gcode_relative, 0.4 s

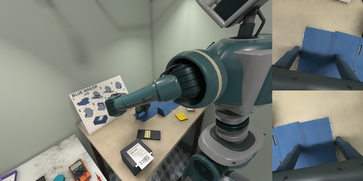R 562 -239 16, 26 9 -96, 21 -98 -3, 90. L 473 174 16, 28 3 -96, 21 -98 3, 90. Base. Camera -188 521 615, 80 -39 -46, -48 -87 -10

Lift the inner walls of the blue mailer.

T1 G91 G1 X-1.0 Y8.2 Z5.2 A0.0 B0.0 C0.0 S90.2
T2 G91 G1 X0.9 Y-7.0 Z3.7 A-0.2 B0.0 C0.1 S89.9
